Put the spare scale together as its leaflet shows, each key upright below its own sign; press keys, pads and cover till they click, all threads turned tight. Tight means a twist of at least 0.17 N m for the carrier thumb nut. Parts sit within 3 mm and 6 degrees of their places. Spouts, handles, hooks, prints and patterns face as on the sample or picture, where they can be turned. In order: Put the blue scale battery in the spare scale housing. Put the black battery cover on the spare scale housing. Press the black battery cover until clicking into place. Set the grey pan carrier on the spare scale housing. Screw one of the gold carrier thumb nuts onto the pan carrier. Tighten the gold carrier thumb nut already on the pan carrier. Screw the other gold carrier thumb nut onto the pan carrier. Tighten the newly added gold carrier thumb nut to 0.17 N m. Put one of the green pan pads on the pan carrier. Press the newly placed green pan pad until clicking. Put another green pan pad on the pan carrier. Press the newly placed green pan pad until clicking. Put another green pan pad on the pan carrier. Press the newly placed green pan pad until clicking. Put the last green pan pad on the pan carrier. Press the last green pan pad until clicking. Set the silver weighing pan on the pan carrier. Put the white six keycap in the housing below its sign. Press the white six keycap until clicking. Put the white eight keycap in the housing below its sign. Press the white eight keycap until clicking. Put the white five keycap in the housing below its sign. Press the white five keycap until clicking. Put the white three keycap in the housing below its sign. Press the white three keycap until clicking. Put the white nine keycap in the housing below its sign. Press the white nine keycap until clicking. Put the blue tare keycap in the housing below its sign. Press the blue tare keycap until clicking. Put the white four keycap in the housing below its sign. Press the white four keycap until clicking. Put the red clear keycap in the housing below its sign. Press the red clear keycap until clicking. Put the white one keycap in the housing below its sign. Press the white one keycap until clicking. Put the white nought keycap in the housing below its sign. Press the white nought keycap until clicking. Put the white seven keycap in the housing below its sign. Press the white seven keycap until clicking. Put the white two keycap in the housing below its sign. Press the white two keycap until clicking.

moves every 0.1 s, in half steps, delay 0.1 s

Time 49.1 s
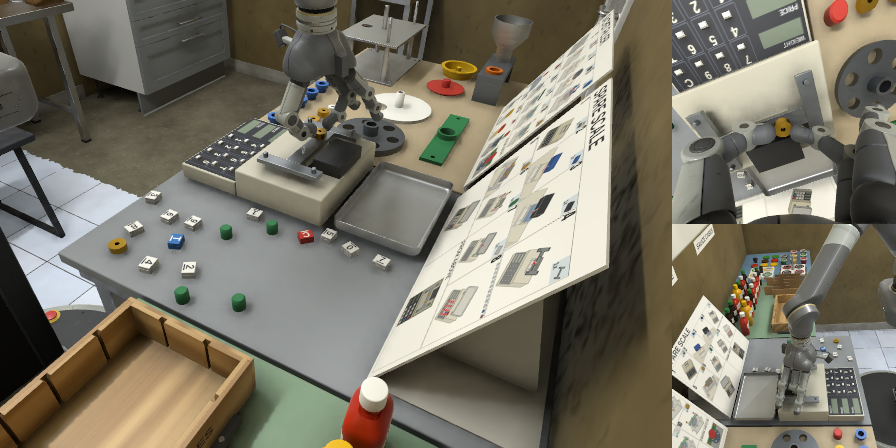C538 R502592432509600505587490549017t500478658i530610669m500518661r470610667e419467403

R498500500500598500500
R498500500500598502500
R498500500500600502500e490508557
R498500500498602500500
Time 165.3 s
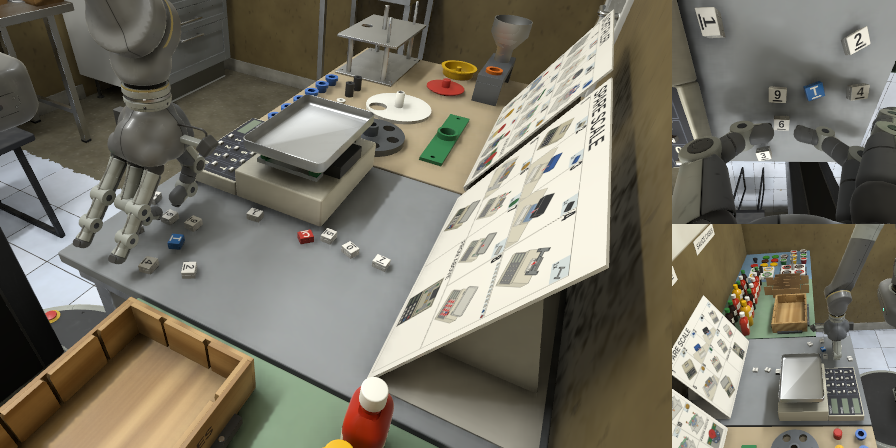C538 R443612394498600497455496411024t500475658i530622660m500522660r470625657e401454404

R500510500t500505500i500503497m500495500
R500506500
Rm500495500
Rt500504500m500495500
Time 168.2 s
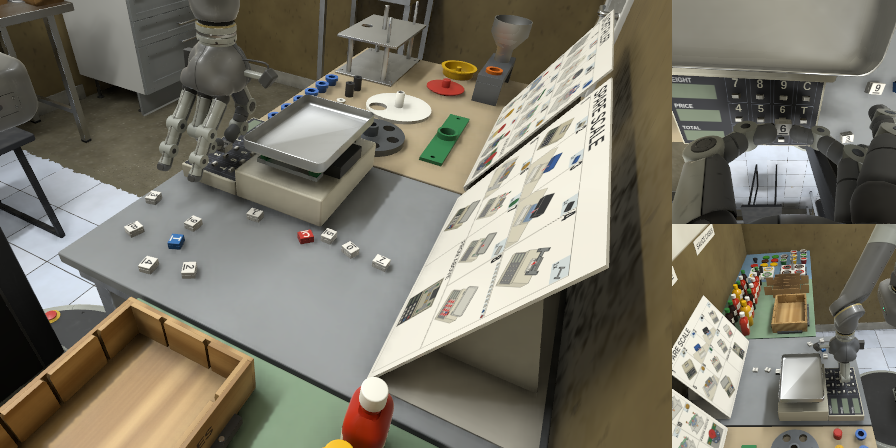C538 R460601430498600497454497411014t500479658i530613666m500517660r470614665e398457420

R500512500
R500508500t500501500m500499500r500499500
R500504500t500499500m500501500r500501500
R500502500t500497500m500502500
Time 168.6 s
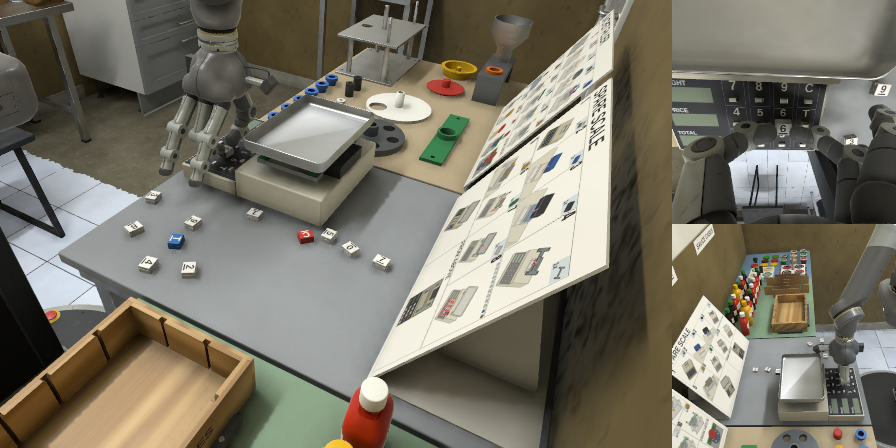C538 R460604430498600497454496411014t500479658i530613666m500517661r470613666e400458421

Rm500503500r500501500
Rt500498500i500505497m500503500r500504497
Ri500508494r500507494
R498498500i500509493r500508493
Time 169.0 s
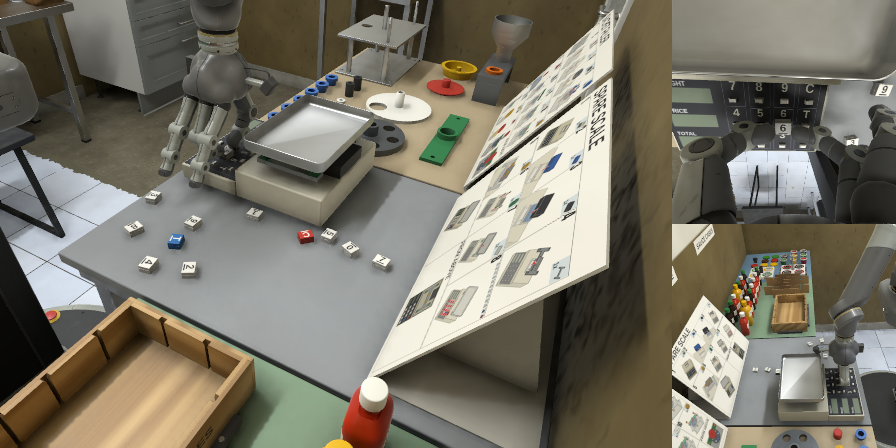C538 R460604430498600497454496411020t500477658i530616664m500520661r470616664e400458421

R498492500i500507495r500506495
R498486498498500500500r500504496
R494488489i500503498
R489494482498500502500t500501500r500501499
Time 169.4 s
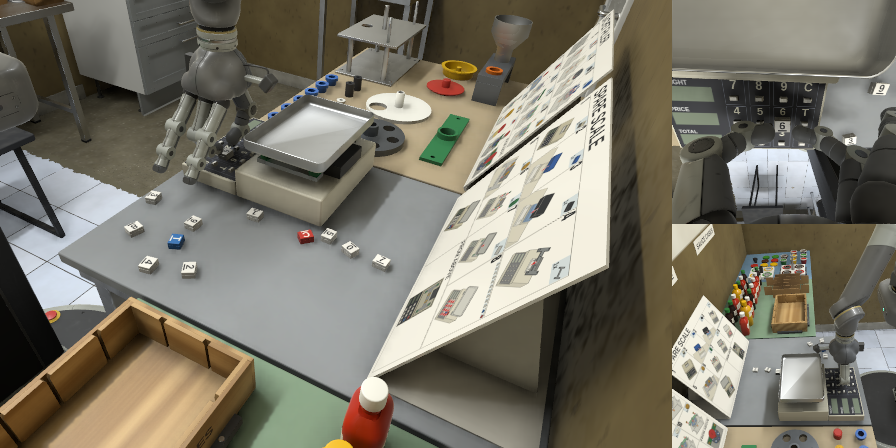C538 R460602430498600496454496411020t500477658i530624658m500520661r470623658e398457420

R489500480
R491506482
R493512491
R498518498
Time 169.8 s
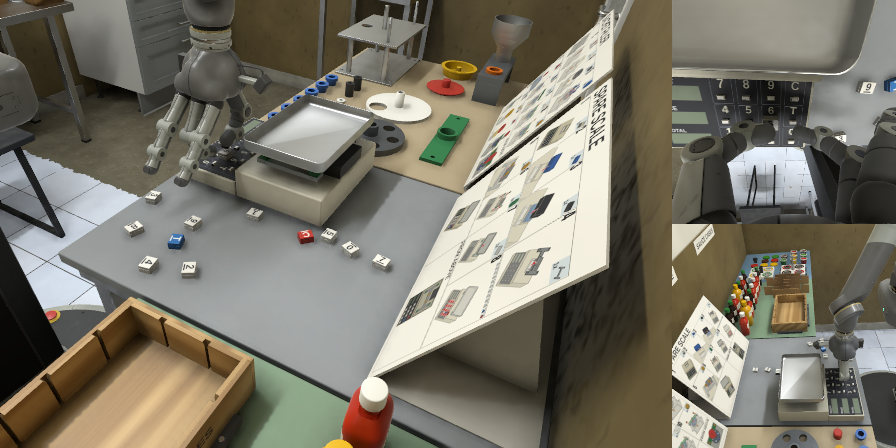C538 R457603426498600496454495411020t500477658i530624658m500520661r470624657e398457419

R500520500
R500520498
R499524496t500498502
R499526496t500497504
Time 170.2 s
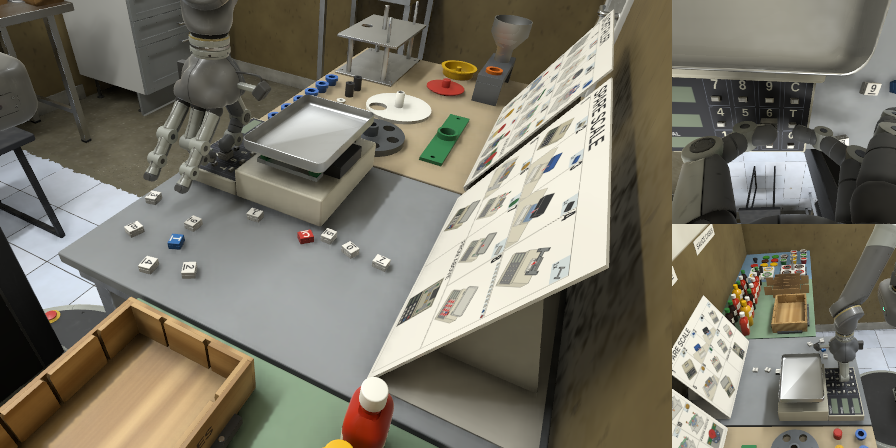C538 R458605426498600496454496411017t500480654i530624658m500520661r470624657e399458420

R497524495t500496506
Rt500495507
Rt500494508
Rt500493509
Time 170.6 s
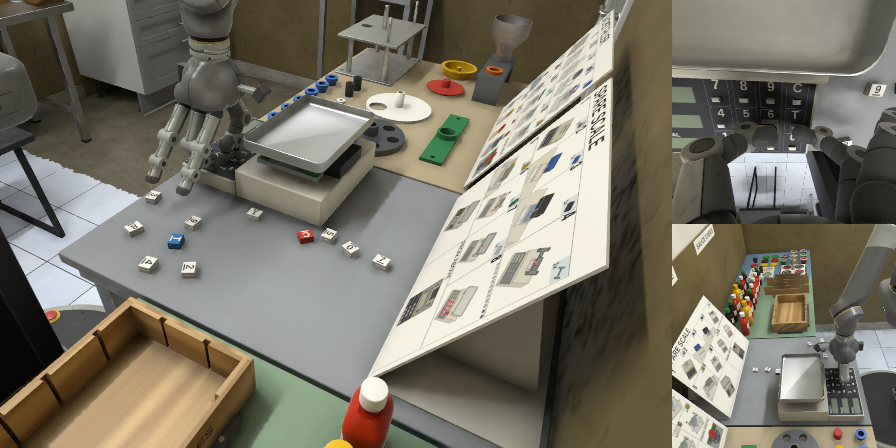C538 R458606427499600497454497411017t500481653i530624658m500520661r470624657e400458420

R495516491t500490510m500502499
R489500482t500489511
R482484466495502503500t500488511
R462484437497508504500m500501500
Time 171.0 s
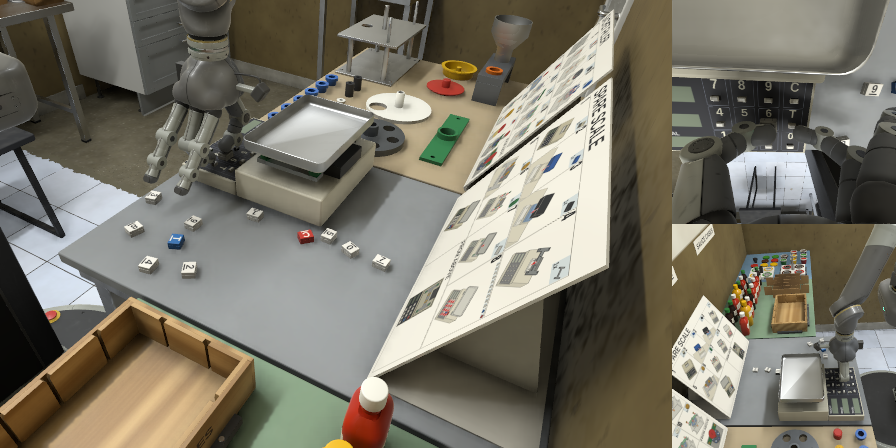C538 R456604425499600497454497411025t500474659i530624658m500522660r470624657e397456417

R446490413500516502500
R436500400500522500500t500504496
R433514397500524500500t500506494
R434522401500524500500t500506494
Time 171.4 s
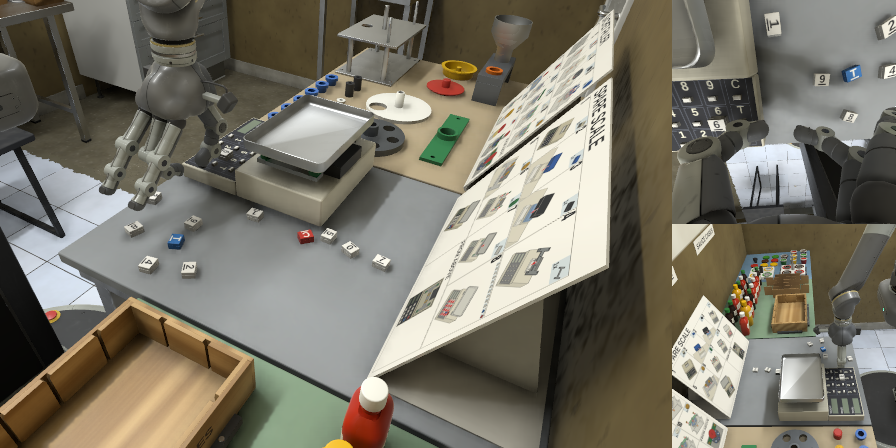C538 R445603405498600497443496418029t500470662i530624658m500522660r470624657e392451408

R439522408500522500500t500504497
R451516431498514500500
R467510454498506500500
R486506477
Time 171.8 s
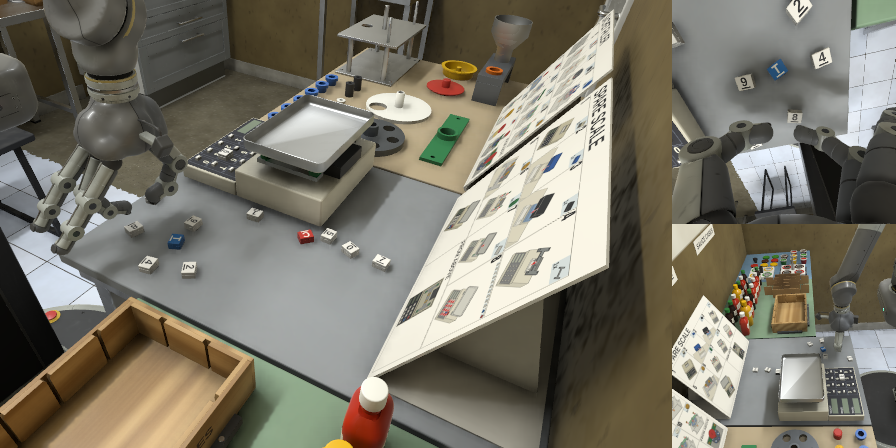C538 R433607387498600498432497426024t500475658i530624658m500522660r470624657e392449400

R495502493
hold
hold
R502508500
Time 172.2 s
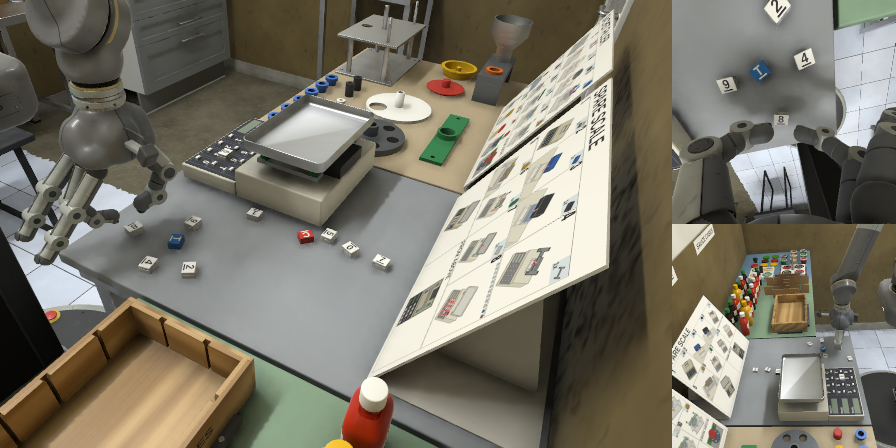C538 R431607386498600497432497427024t500475658i530624658m500522660r470624657e392449400

R502516500
R500522502
R500522502
R500518500
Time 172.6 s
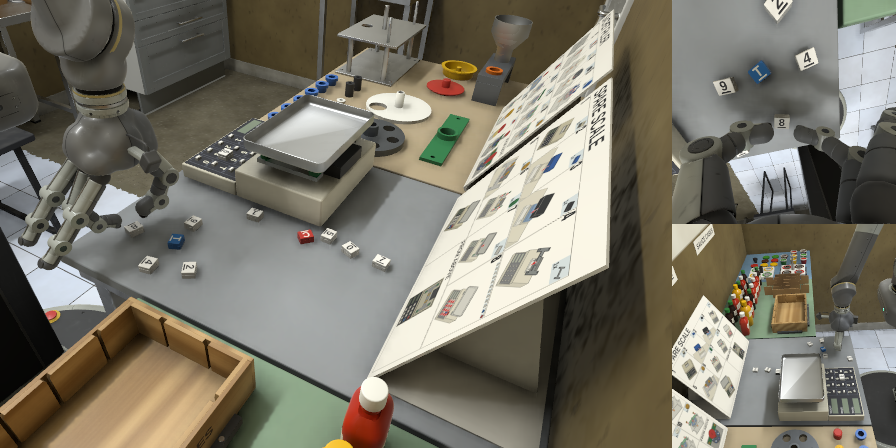C538 R432611386498600497432496427024t500475658i530623658m500522660r470624657e396452401

R500512500t500503499m500496500
R500508500t500504499m500495500
Rt500504500
Rt500504500m500495500
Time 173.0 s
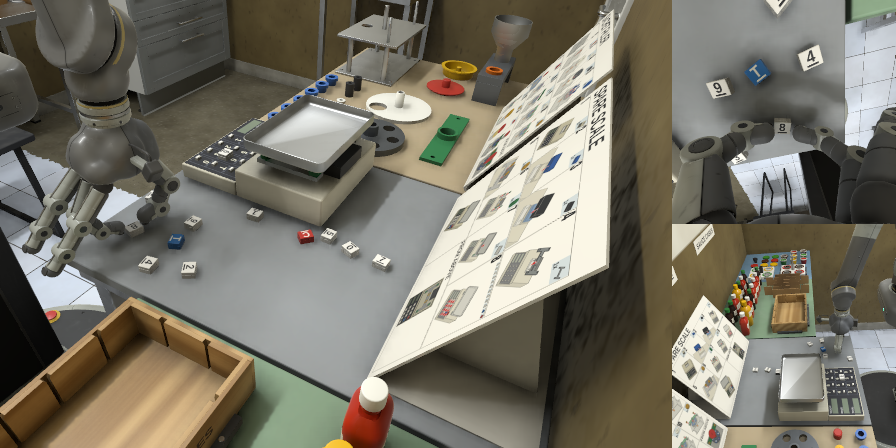C538 R432614386498600497432497427018t500477658i530624658m500519660r470624657e399453400

R500500500t500503500m500495500
Rt500504500m500495500
Rt500500499i500500499m500498499r500498501
Ri500498502r500495505
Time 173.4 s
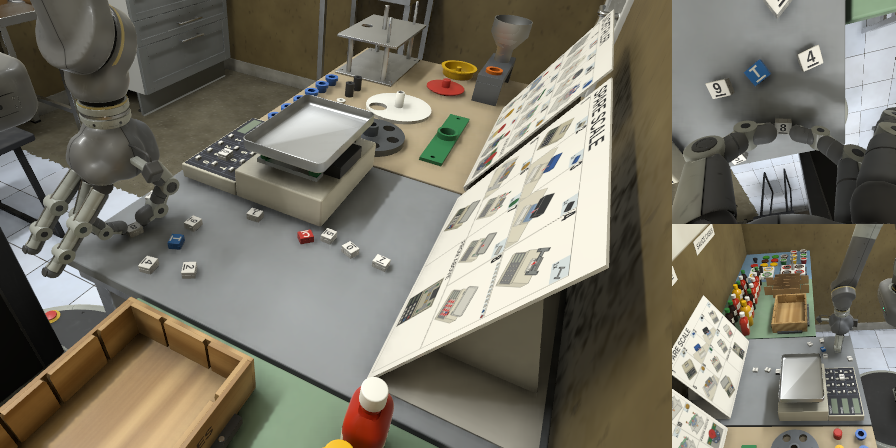C538 R432613386498600497432497427014t500479659i530623658m500517661r470624657e398453400

Ri500497503m500498498r500494505
Ri500498501r500494505
Ri500498501r500497502
R502492502t500502499i500498501m500498499r500502498
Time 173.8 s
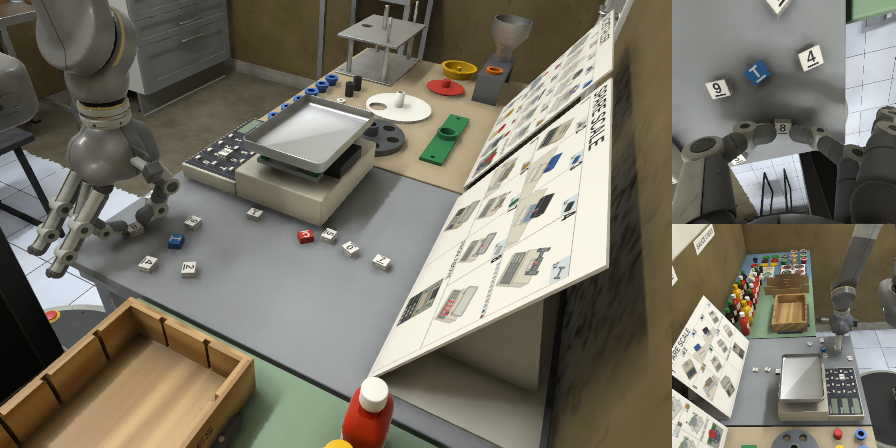C538 R432614386498600497432497427015t500478658i530619662m500516660r470614666e399453400

R507480507i500495504r500505496
R521470522500498500500
R539466543498494500500
R556468563496490499500
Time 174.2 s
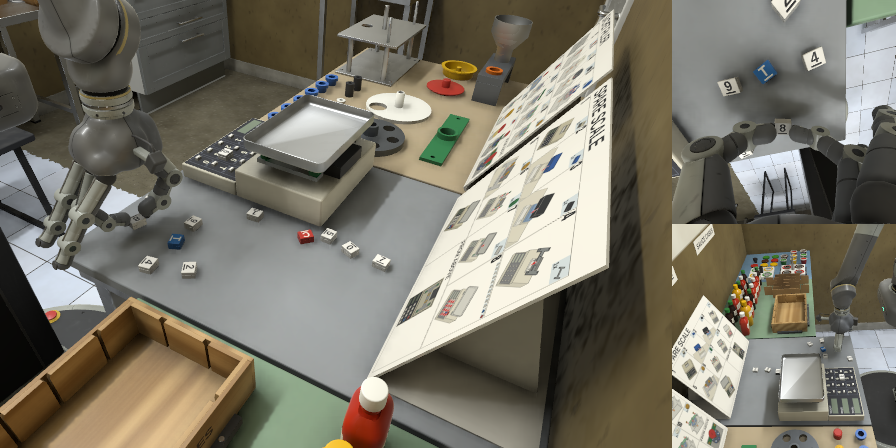C538 R435609389498600497433497426015t500479658i530615665m500516660r470614666e394451404

R568472577494486499500
R573476582492484497500
R575478584494484497500
R575478584494484497500
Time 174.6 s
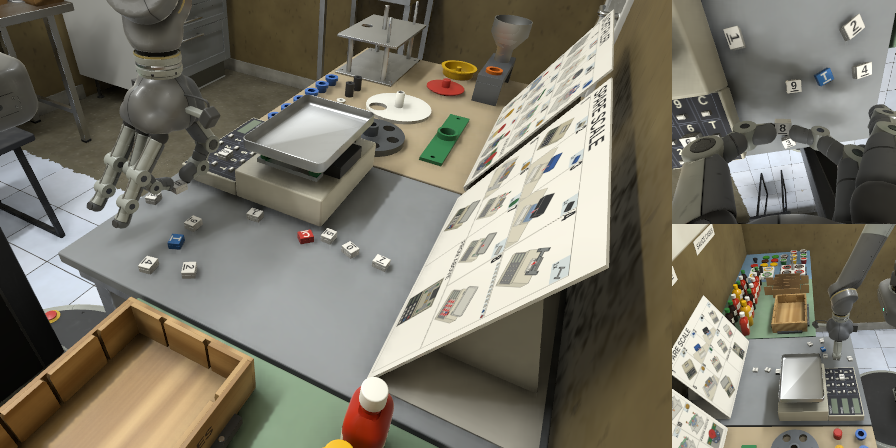C538 R450603406500600492441494419015t500479658i530613666m500516660r470614666e394453415

R573480584495484495500
R567486583495484495500
R558496577497486495500
R546506563498490498500
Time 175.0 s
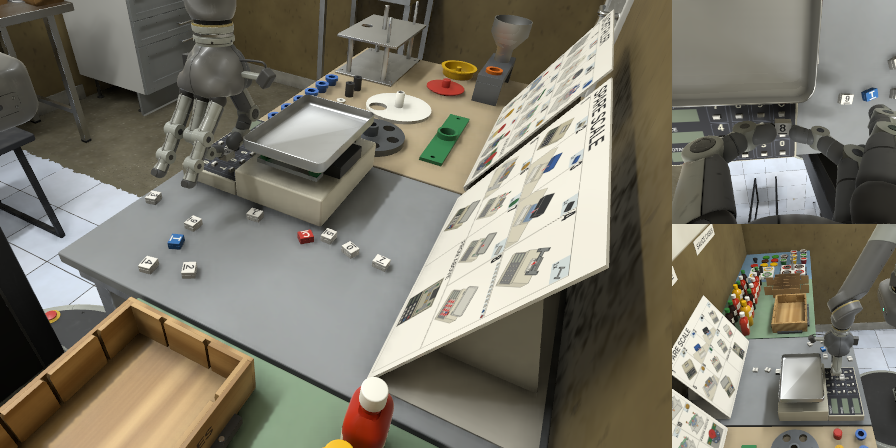C538 R465599425504599488451491413015t500479658i530613666m500516660r470614666e397459425

R529512546
R516510525500498498500
R505504509
hold
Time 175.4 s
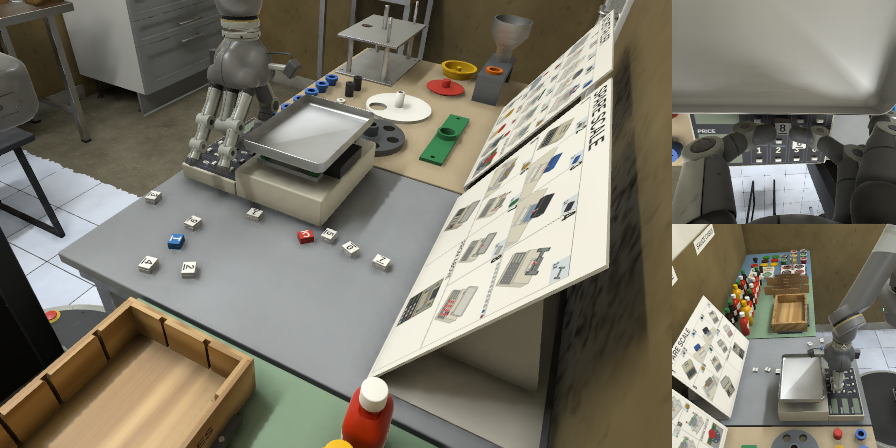C538 R471601434505599487454491411015t500479658i530613666m500516660r470614666e399462430

hold
hold
R500504500500502500500
R500510500
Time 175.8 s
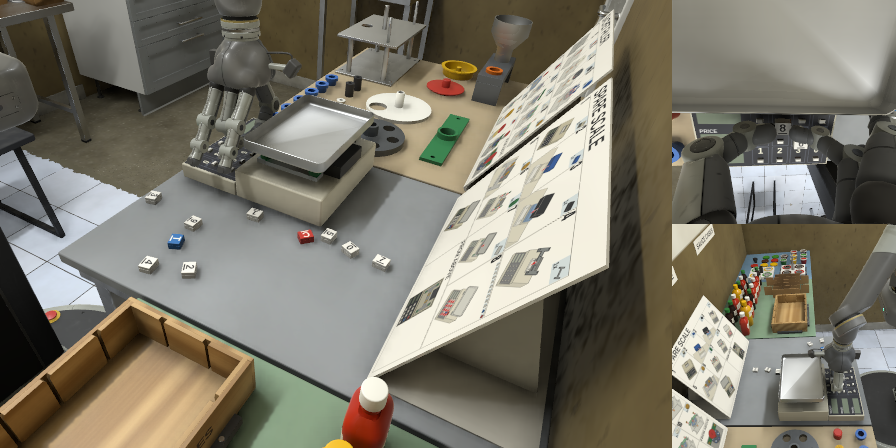C538 R471601434505599487454491412015t500479658i530613666m500516660r470614666e399462430

R500512500
R500512500t500501500r500503498
R500508498m500499500r500501499
R500504500t500499500m500501500r500501500
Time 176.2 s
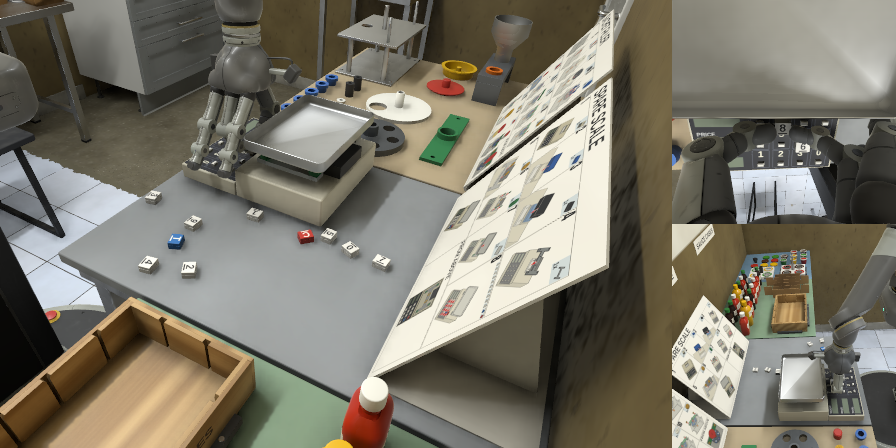C538 R471604434505599487454491412015t500478658i530613666m500516660r470615665e401463431

Rt500498500m500503500r500499501
Rt500497500
Rt500499500i500505496m500504500r500503497
Ri500508494r500507494
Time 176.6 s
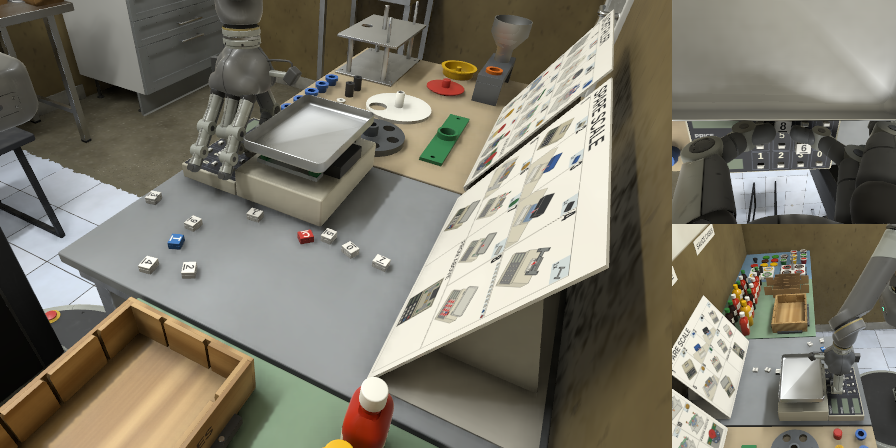C538 R471604434505599487454491412019t500477658i530613666m500519660r470615665e401463431

Ri500509493r500508493
R498492498502502498500i500507494r500507494
R497486495
R494488487502500498500
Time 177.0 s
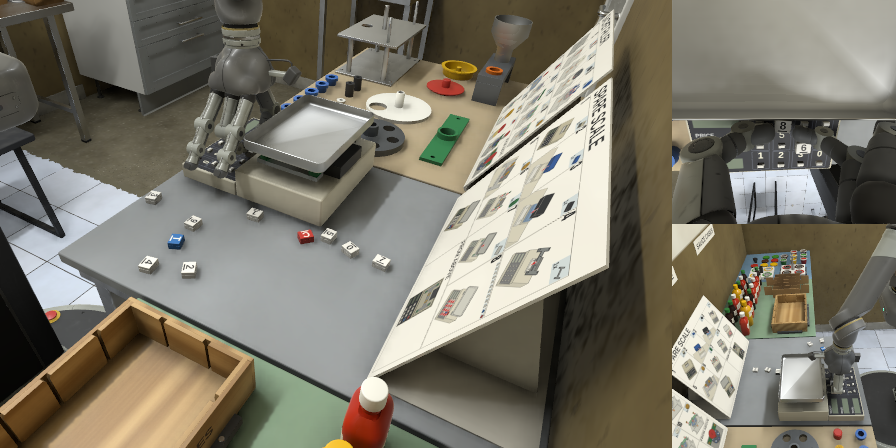C538 R471603433506599488453492412021t500477658i530622659m500521660r470623659e400462429

R491494480504498499500i500504497
R490500478r500501499
R491504482502500498500i500503497
R495512491
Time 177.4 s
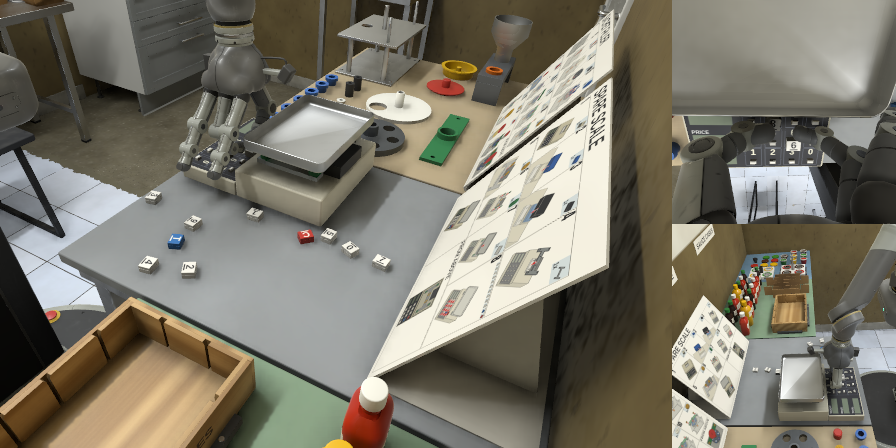C538 R469602429507599490453495412021t500477658i530624657m500521660r470624657e399460426

R498518498
R500520500
R500520500
R498524498
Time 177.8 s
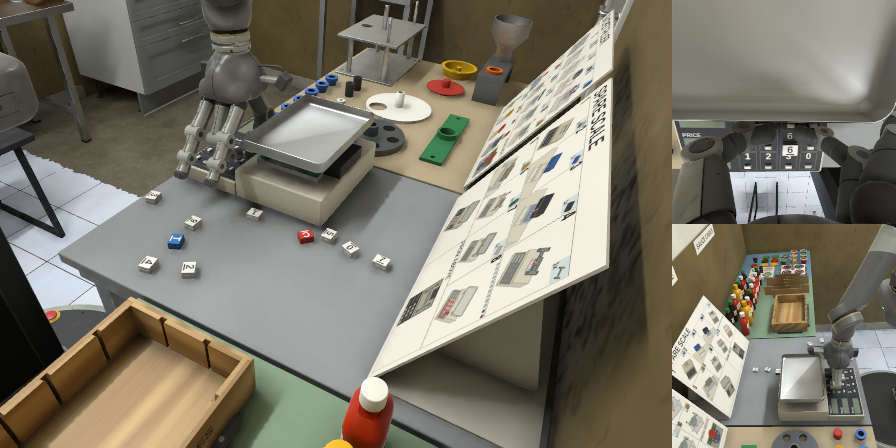C538 R469605429507599491453496412019t500478656i530625657m500521660r470625657e400461426

R497524495t500498503
R495524493t500496505
R495522493t500495506
Rt500495508
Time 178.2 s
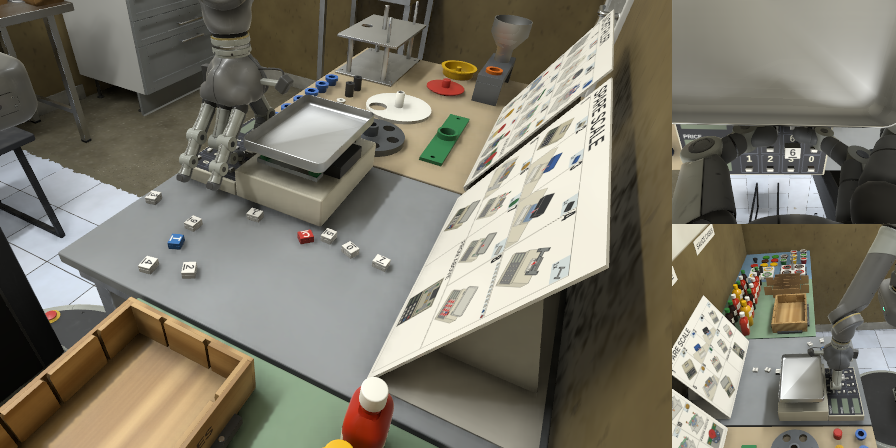C538 R469606430508599492453497412018t500480653i530625657m500521660r470625657e401461426

Rt500494509
R495516495t500492510m500502500
R496494497t500490510
R500466500t500489510m500501500
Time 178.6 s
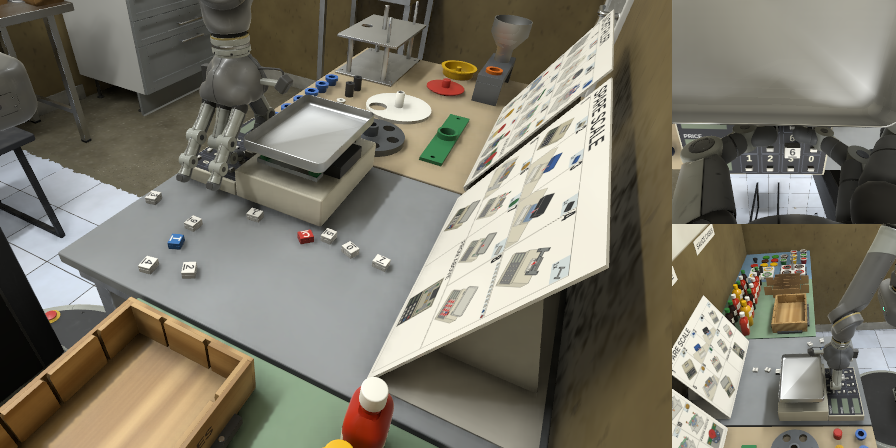C538 R469605429508599492453497412020t500479655i530625657m500522660r470625657e400461426

R503432505
R502406502499500504500t500499499
R503392496501502506500t500504495
R512392488503502507500t500505495
